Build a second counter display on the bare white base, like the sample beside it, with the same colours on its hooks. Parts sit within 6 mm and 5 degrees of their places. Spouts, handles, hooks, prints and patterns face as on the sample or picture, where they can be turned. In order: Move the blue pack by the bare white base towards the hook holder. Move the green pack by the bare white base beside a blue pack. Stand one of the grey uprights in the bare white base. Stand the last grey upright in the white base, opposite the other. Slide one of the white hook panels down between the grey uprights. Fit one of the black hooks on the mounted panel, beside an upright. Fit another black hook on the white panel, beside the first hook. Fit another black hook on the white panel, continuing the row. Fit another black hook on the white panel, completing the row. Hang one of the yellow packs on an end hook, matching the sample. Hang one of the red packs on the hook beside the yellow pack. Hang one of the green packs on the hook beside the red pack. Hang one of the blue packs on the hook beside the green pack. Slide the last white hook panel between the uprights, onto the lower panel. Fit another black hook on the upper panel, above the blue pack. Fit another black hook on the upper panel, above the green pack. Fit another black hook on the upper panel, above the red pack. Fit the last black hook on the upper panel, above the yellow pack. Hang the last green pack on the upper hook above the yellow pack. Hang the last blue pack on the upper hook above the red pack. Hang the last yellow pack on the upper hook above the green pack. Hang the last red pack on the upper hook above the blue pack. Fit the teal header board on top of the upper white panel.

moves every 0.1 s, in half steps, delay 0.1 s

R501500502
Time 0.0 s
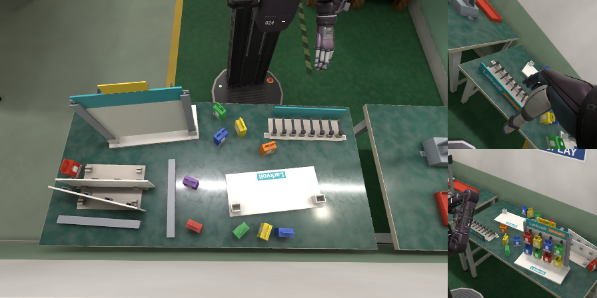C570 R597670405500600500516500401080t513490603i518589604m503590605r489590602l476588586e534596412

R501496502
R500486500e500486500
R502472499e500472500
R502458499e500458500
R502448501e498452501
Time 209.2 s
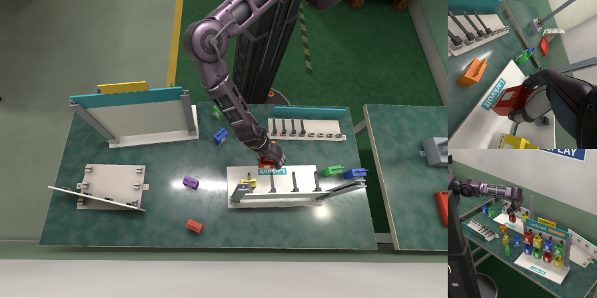C570 R548697307500596472600500499049t513509605i518571605m503571605r490566603l477567591e495608354

R506516469
R505506486500496500500
R501500498
hold
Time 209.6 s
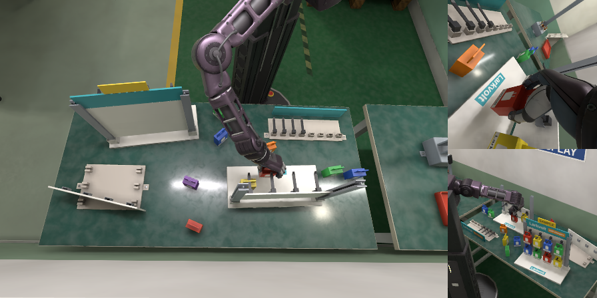C570 R548700303501596473600500503049t513509605i518571605m503571605r490566603l477567591e497614353

R500498500498500501500
R502498501
hold
hold
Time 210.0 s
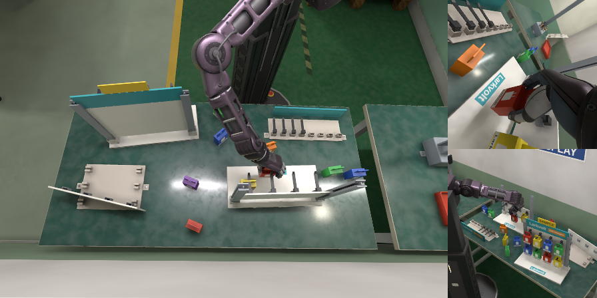C570 R548700303501596472600500503049t513509605i518571605m503571605r490566603l477567591e497613353

R504498491
R507498478
R506500469
R506502469
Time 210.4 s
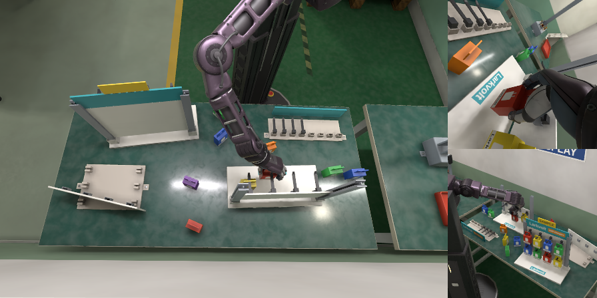C570 R549700299501596472600500503049t513509605i518571605m503571605r490566603l477567591e499615352

R505502470
R503502470
R502504475
R503506481
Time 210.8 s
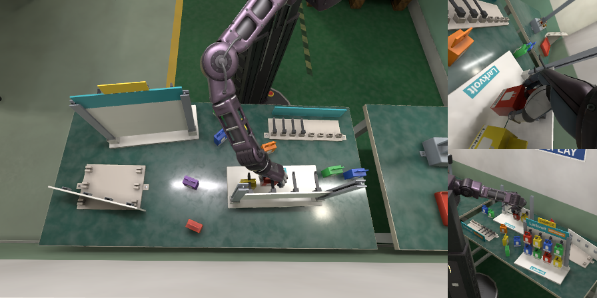C570 R549701293501596472600500503049t513509605i518571605m503571605r490566603l477567591e503619351

R501504489
hold
hold
hold
hold
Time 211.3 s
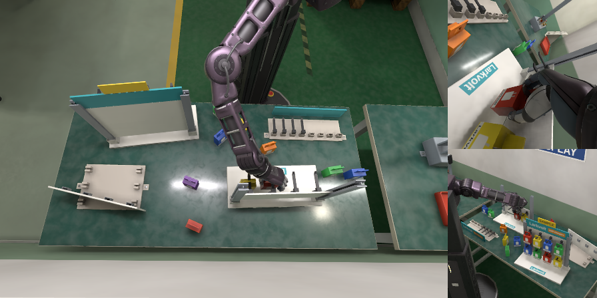C570 R549701292501596472600500503049t513509605i518571605m503571605r490566603l477567591e504620350

Rt499506499i500497500
Rt500502500i500499500m500499500
Rt500499500i500501500m500501500r500501500l500501500
Rt500497500i500503500m500503500r500504500l500504500
Rt500495500i500505500m500506500r500506500
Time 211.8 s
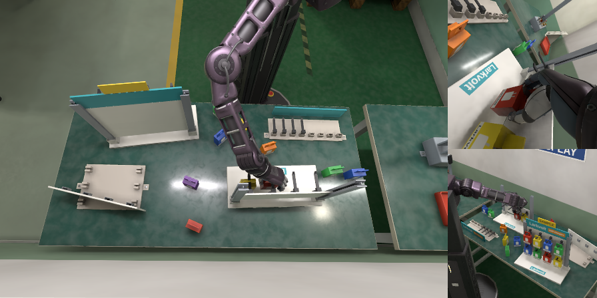C570 R549701292501596472600500503052t513507605i518572605m503572605r489567603l477568591e504620350

Rt500493500i500507500m500507500r500512500l500512498
Ri500505500m500505500l500509499
Rt500497500i500502500m500502500l500507499
R502496501r500502499
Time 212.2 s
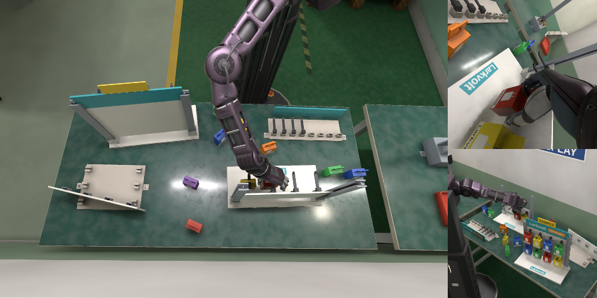C570 R549701292501596472600500503065t512501605i518578606m503578605r489578603l477579590e504620350

R502478508
R502456514
R500438523
R500434533
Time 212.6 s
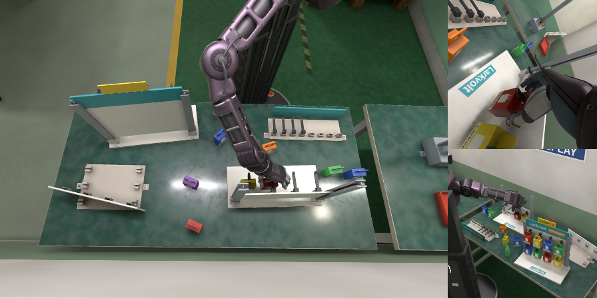C570 R549694294501596472600500503065t512501605i518578606m503578605r489578602l477579590e500613351

R501444560496498501500
R505458590494496500500
R514472610491494498500
R526480617489494497500
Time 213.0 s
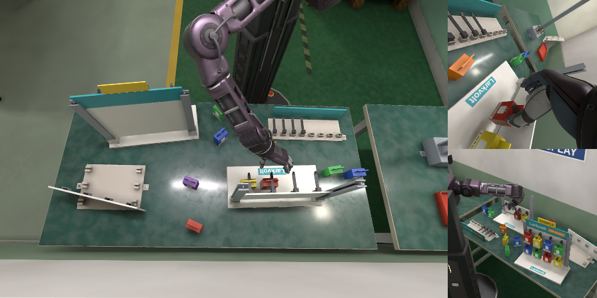C570 R550685309502595468600500505065t512501605i518578606m503578605r489578602l477579590e493596353

R545490608487496499500
R559496592487496499500
R569502560489496499500
R573510533492496500500
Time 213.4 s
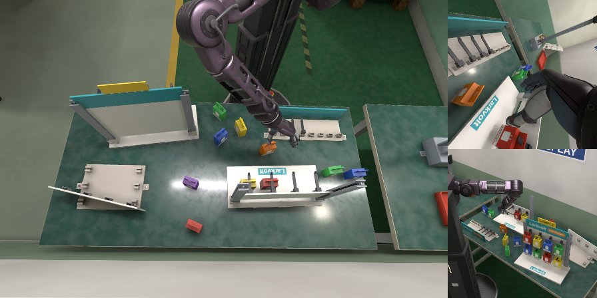C570 R560684327503592460600500508065t512501605i518578606m503578605r489578602l477579590e492594353

R574514514492496500500
R582518504492496500500
R597526493489496499500
R612532485489494499500
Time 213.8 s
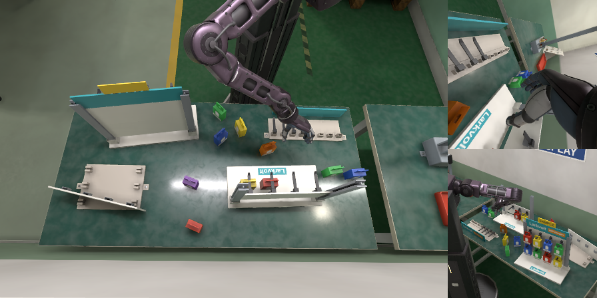C570 R578688327505589454599500510065t512501605i518578606m503578605r489578602l477579590e496612354

R619538481489494499500
R617540480489494499500
R612542477489496499500
R607542476489496499500
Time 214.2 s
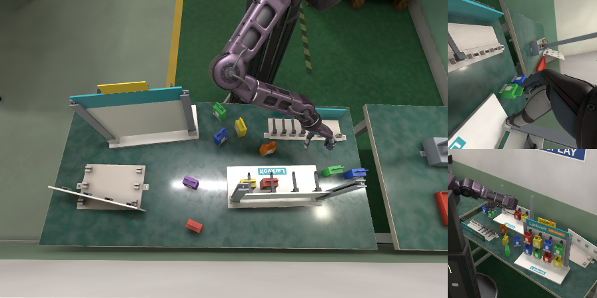C570 R598695323507586449599500514065t512501605i518578606m503578605r489578602l477579590e512632352

R602542478489496499500
R588538481491496498500
R564528485494498500500
R539516492496500499500
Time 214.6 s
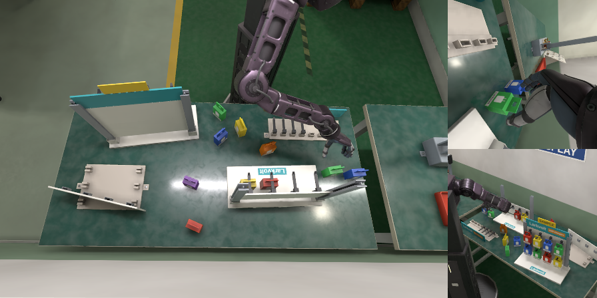C570 R615703319508583445599501516065t512501605i518578606m503578605r489578602l477579590e528642351

R518506497
hold
hold
R501500502
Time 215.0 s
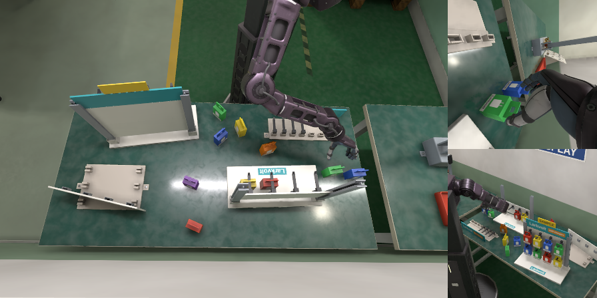C570 R618704318509582444599500516065t512501605i518578606m503578605r489578602l477579590e531643352

R500504500
R501520489498498501500
R504538474
R507552465
R509556463
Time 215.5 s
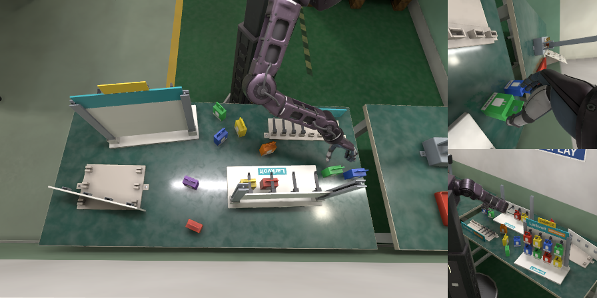C570 R618708315509582443599501517065t512501605i518578606m503578605r489578602l477579590e535644351

R506548467
R504538474
R503520487
hold
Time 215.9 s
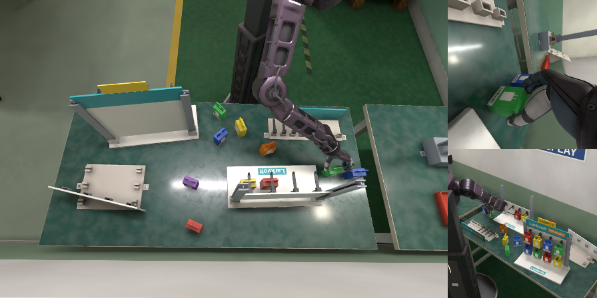C570 R619718309509582443599501517065t512501605i518578606m503578605r489578602l477579590e541645350

hold
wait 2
Rt500504500i500496500m500495500r500494500l500496502
hold
Rt500504500i500496500m500495500l500496501
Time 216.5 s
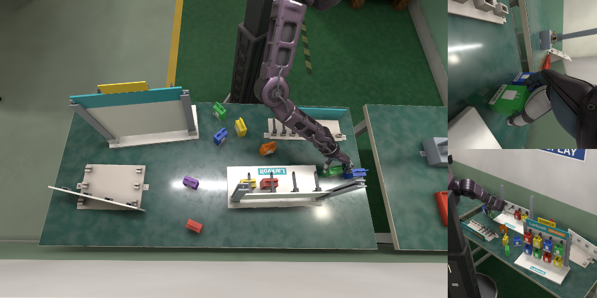C570 R619718308509582443599501517061t512502605i518576606m503576605r489576602l477577591e541645350

Rt500504500i500496500m500495500r500495500l500494500
Rt500504500i500496500m500495500r500495500l500495500
Rt500504500i500496500m500495500r500495500l500495500
Rt500504500i500496500m500495500r500495500l500495500
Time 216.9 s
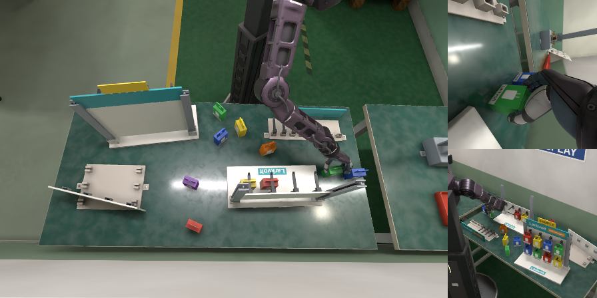C570 R619718308509582443599501517052t513506605i518571606m503570605r489569602l477570592e541645350

Rt500499500i500495500m500501500r500495500l500495500
Ri500501500m500499500r500500501l500497500
Rt500506500i500499500r501500500
R501496502t500511500i500499500m500497500
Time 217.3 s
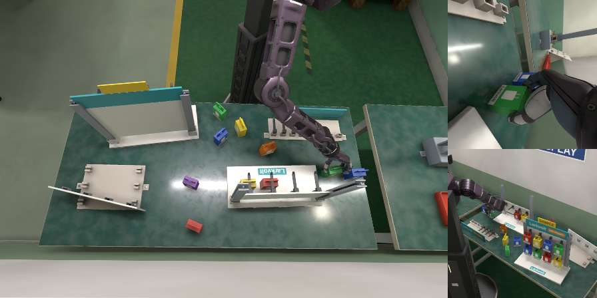C570 R619718308509582443599501517052t513505605i518569606m503569606r489567602l477565592e541645350

R497476503t500509500i500497500r500499499
R488454503i500496499m500496499
R463452508499502498500
R438462514499506498500
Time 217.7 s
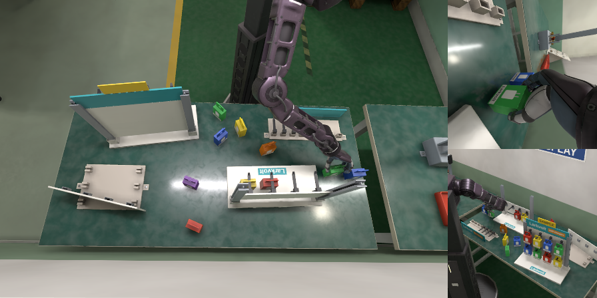C570 R618712309509582443599501517049t513507605i518569605m503569605r489567602l477565592e535642349

R422472516500506500500
R420476517498506501500
R419478515500506500500
R419482515500506500500
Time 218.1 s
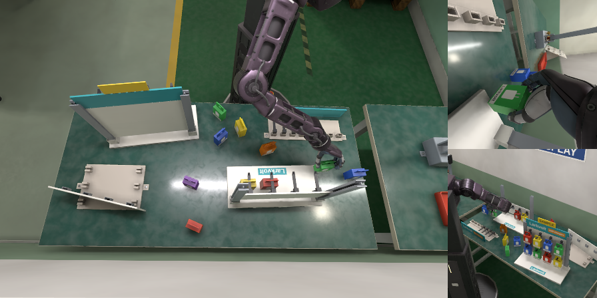C570 R602707312507581442599500512049t513507605i518569605m503569605r489567602l477565592e519639353

R417482513
R417486513500504500500
R417486505500506500500
R420486494500506500500
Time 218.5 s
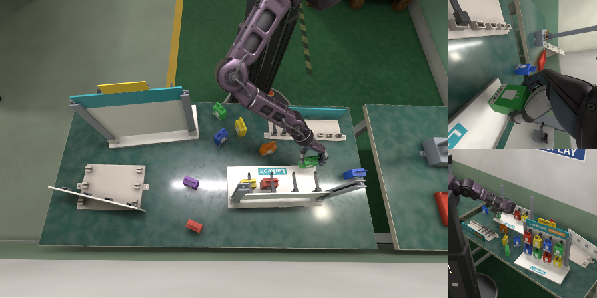C570 R586704314506582443600500509049t513507605i518569605m503569605r489567602l477565592e506632357

R427488474498506501500
R436490459498508501500
R452492452501508502500
R471494460
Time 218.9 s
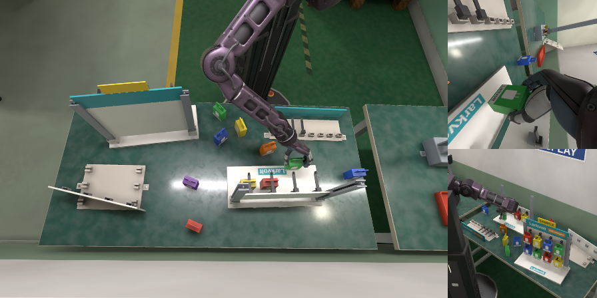C570 R572702309503581442600500505049t513507605i518569605m503569605r489567602l477565592e500625357

R487496474
R497500490500502500500
hold
hold
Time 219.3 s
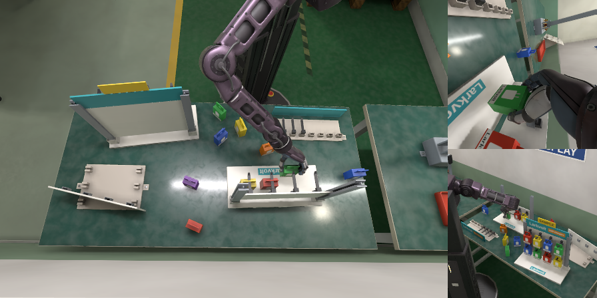C570 R569701304502582442600500503049t513507605i518569605m503569605r489567602l477565592e501624355

hold
R504498491501498502500
R505498478501498504500
R502498468
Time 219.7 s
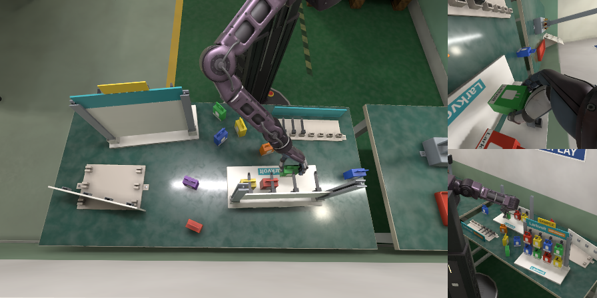C570 R569701303501582443600501503049t513507605i518569605m503569605r489567602l477565592e502623353

R502500468501500504500t498507499
R503502470
R503502470
R502504475
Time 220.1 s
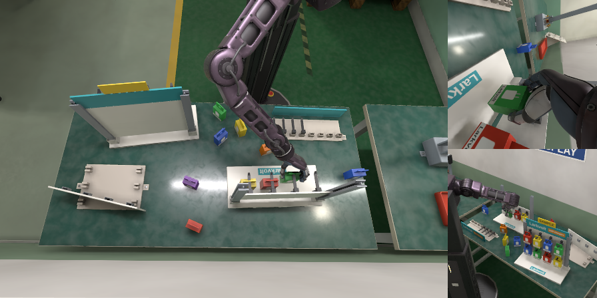C570 R569702297500582443600503503049t512507604i518569605m503569605r489567602l477565592e506621349

R501506479
Rt501507500i500497500r500499501
R503502497
hold
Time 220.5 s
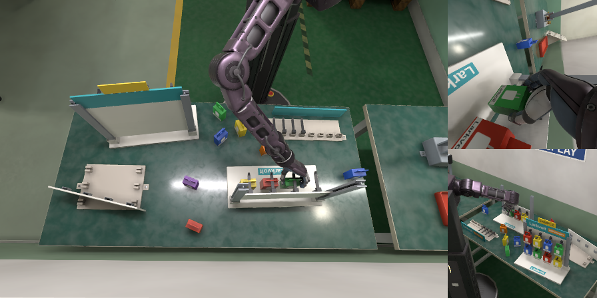C570 R569703293500582443600503504049t512507604i518569605m503569605r489567602l477565592e508620347

hold
Rr500498500
Rt500504500i500498500m500498500r500499500
Rt499500500i500499500m500499500r500501500
Rt500498500i500502500m500502500r500503500l500502500
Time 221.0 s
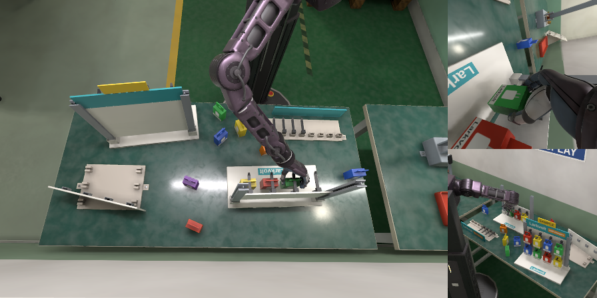C570 R569703293500582443600503503050t512506604i518569605m503569605r489566603l477565592e508620346

Rt500496500i500505500m500505500r500505500l500505500
Rt500493500i500510500m500510500r500512500l500511499
Rt500495500i500508500m500508500l501510499
Rt500498500
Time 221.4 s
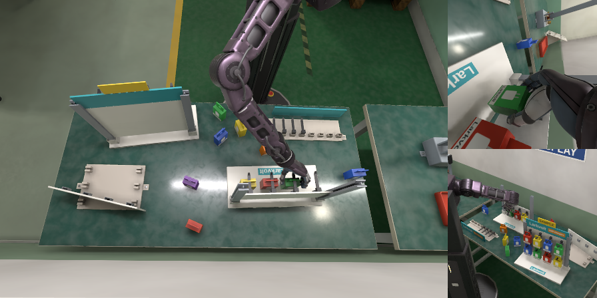C570 R570703293500582443600503503064t512500604i518577605m503577605r489576603l477575591e508620346

Ri500501500m500501500
R500490508l500502499
R501474520
R500456531
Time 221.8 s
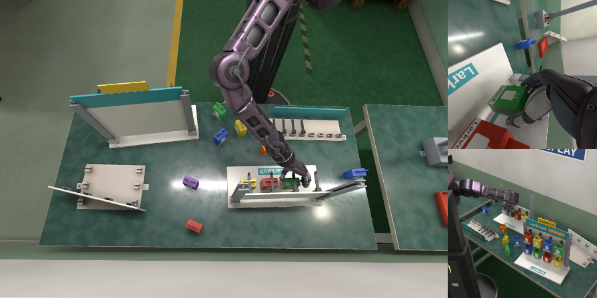C570 R570700295500582443600503503065t512501604i518578605m503578605r489578603l477579590e507619347

R501446537
R515444542
R540446543
R568460540499498498500
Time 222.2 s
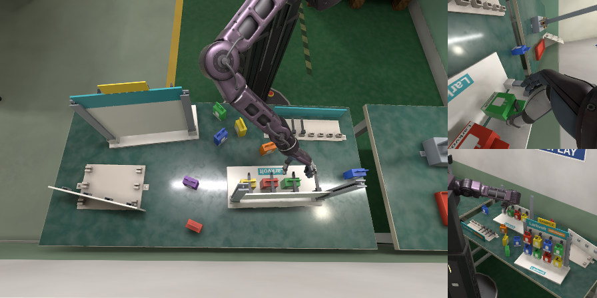C570 R572690302500582443600503503065t512501604i518578605m503578605r489578603l477579590e501615350

R592482534
R607502528499498498500
R612514525499498498500
R609522523
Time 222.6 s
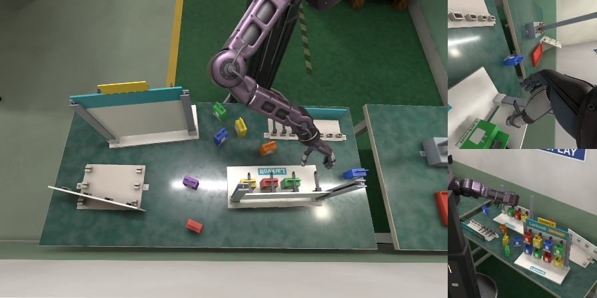C570 R591689307501582443600502505065t512501604i518578605m503578605r489578603l477579590e510625348

R609526523499498498500
R607528522
R609530521499498498500
R607532522
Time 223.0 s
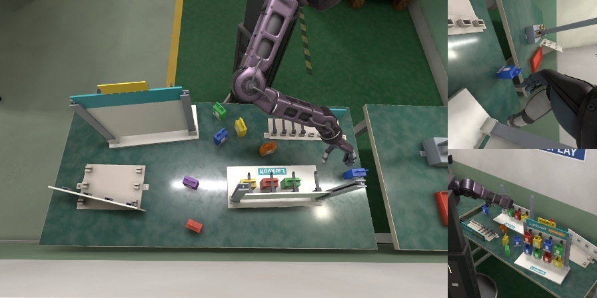C570 R613695311503582443600501506065t512501604i518578605m503578605r489578603l477579590e527638348

R607532522500496500500
R603530521
R596528518499498498500
R579522517
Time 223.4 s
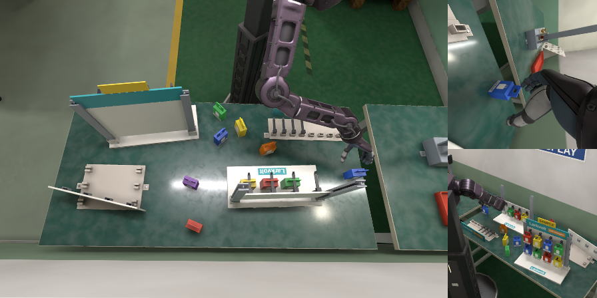C570 R635702315504582443600500507065t512501604i518578605m503578605r489578603l477579590e546646350

R559516513
R538510511
hold
R505500503
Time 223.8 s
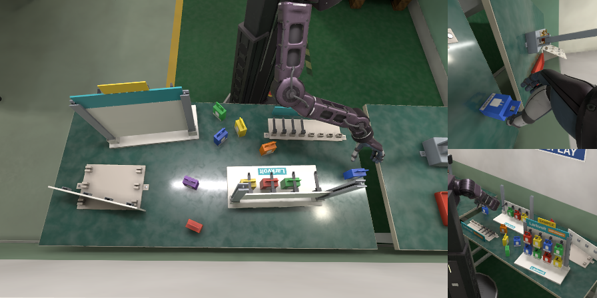C570 R642704316504582443600500507065t512501604i518578605m503578605r489578603l477579590e555648352

hold
hold
R501518487500498500500
R502540475
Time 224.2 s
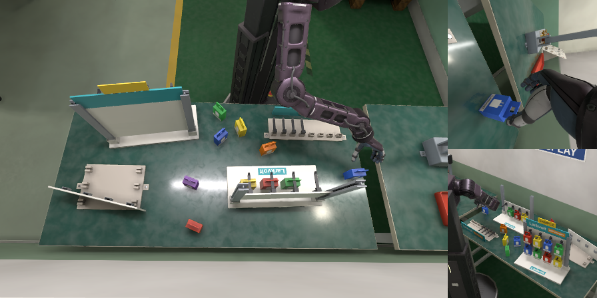C570 R642705315505582443600500508065t512501604i518578605m503578605r489578603l477579590e555648352

R503554462
R505556464
R504548468
R502536475
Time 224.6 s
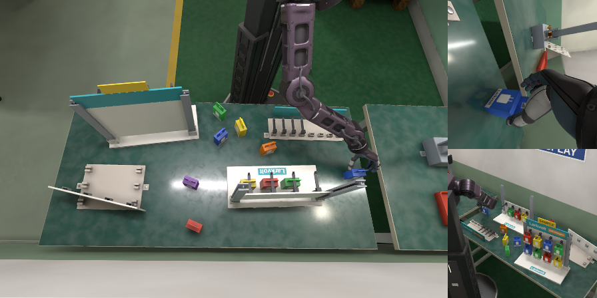C570 R642715308505582443600500508065t512501604i518578605m503578605r489578603l477579590e563647353

R500520485
hold
hold
hold
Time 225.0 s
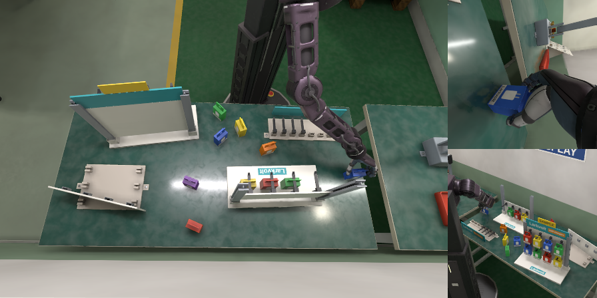C570 R642718306505582443600500508065t512501604i518578605m503578605r489578603l477579590e566646353

hold
hold
R499498502
hold
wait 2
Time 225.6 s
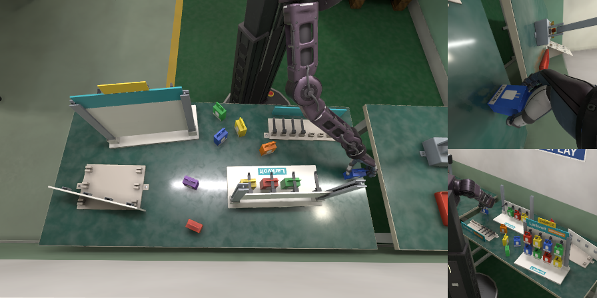C570 R642718306505582443600500508065t512501604i518578605m503578605r489578603l477579590e566646353

Rt500506500i500494500m500495500r500496499l500491502
Rl500490502
Ri500494500m500495500r500496500l500491501
Rt500505500i500494500m500495500r500495500l500494500
Rt500505500i500494500m500495500r500495500l500495500
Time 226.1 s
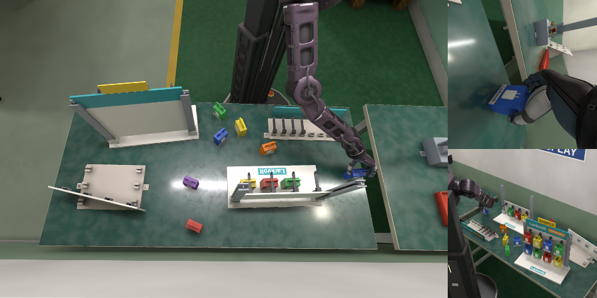C570 R642718306505582443600500508053t512506604i518571605m503572605r489574602l477568591e566646353

Rt500505500i500494500m500495500r500495500l500494500
Rt501500500i499500500m500498500r500495500l500494500
Rt501505500i500498500r500494500l500501500
R501496502t501509500i500496500
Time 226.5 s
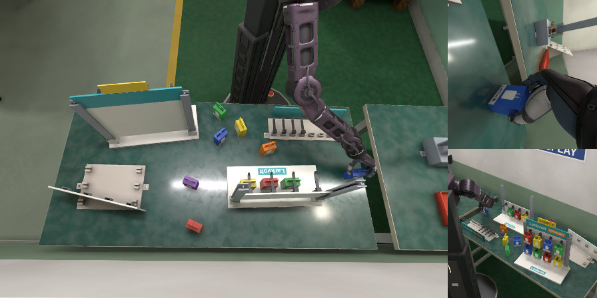C570 R642718306505582443600500508051t513506604i518570605m503570606r489567602l477562592e566646353

R496476501
R486456502t500509500i500495500m500498500r501500500l500501500
R460452504r501500500
R436462506500502500500m500497499
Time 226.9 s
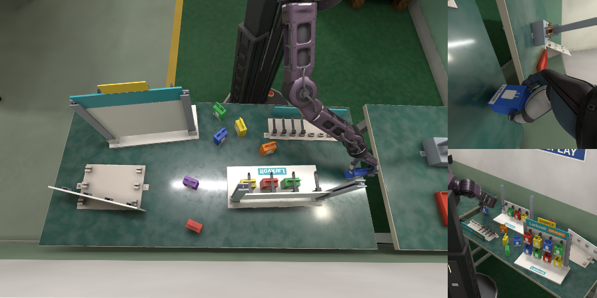C570 R639712306505582443600500508049t513508605i518570605m503570606r490566602l477566592e558645350

R421474506t499508499e410490488
R421480506500502500500e415486491
R420482504500502500500
R420482502
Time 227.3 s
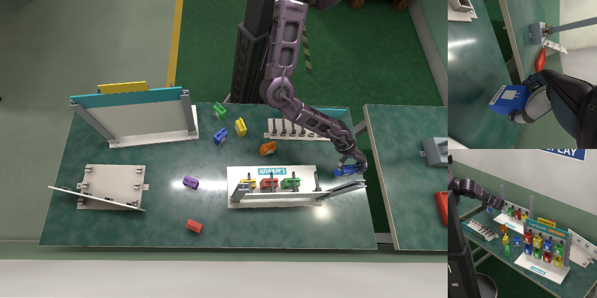C570 R623707307504582443600500507049t512508604i518569605m503570605r490566602l477566592e541643349

R419482498500502500500
R419484498500502500500
R418484496500504500500
R418486496
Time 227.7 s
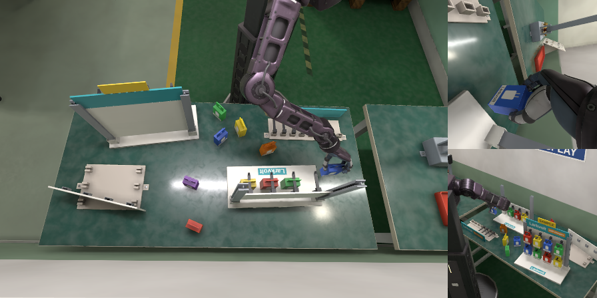C570 R607704307503582443600500505049t512508604i518569605m503570605r490566602l477566592e526639349

R422486494
R422486494501502502500
R434486494
R451490496500502500500t501508500
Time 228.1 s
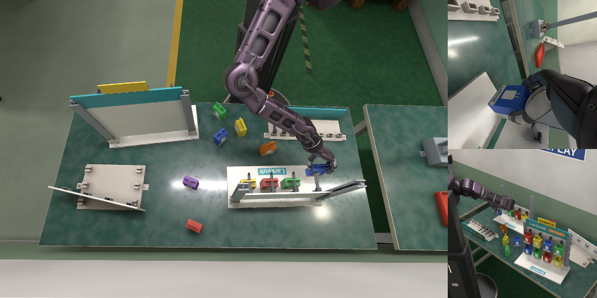C570 R592701305502582443600500504049t512508604i518569605m503570605r490566602l477566592e514632350

R475496498
hold
R500500500
hold
hold
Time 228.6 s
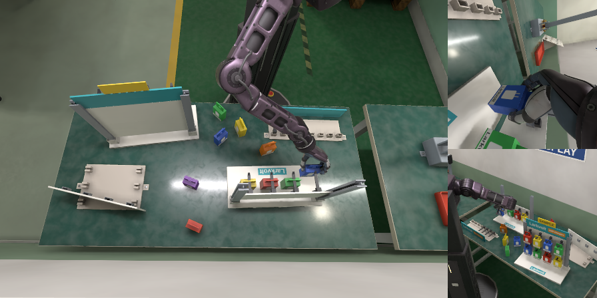C570 R588701305502582443600500503049t512508604i518569605m503570605r490566602l477566592e512630351

hold
R502498491502500501500
R503498479506502500500
R502498468
R502502468
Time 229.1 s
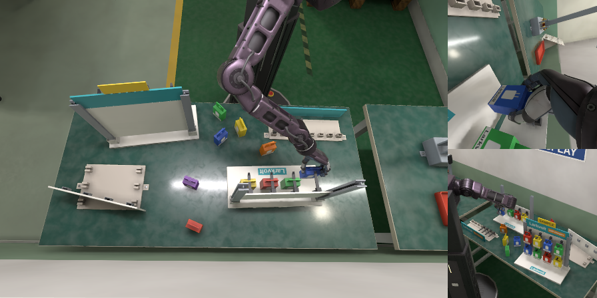C570 R588701301502584445600500502049t512508604i518569605m503570605r490566602l477566592e514628348

R502502468502500499500
R503502470
R502504475
R503506481
